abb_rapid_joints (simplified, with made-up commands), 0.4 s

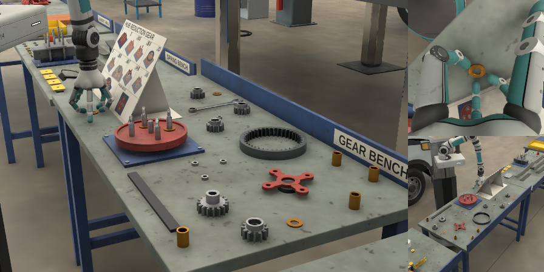R joints -71 57 115 0 9 36, 197 396 6, 0 0 -100, 82 57 0, 43, tips 0 -29 133, 111 -36 131, 17 24 133, -17 24 133, -108 -35 133. Torso joints 864. Base. Camera 862 -1222 584, -16 92 -37, 99 17 -2
MoveAbsJ [-70.9,56.6,114.6,0.2,8.6,36.0], v10, fine, tool0;
g_MoveTo 42.6;
Set_thumb [0.0,-29.2,132.7];
Set_index [110.6,-35.6,131.4];
Set_middle [17.4,23.7,132.6];
Set_ring [-17.2,23.8,132.8];
Set_little [-108.4,-35.2,133.2];
Set_torso [864.0];
Set_base [0.0,0.0,0.0];

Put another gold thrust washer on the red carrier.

MoveAbsJ [-70.8,58.1,113.7,0.1,8.2,36.1], v20, fine, tool0;
g_MoveTo 28.2;
Set_thumb [0.0,-21.3,132.6];
Set_index [112.7,-36.6,129.3];
Set_middle [12.5,17.5,132.5];
Set_ring [-12.2,17.0,132.6];
Set_little [-112.3,-36.4,129.3];
Set_base [0.0,0.1,0.0];
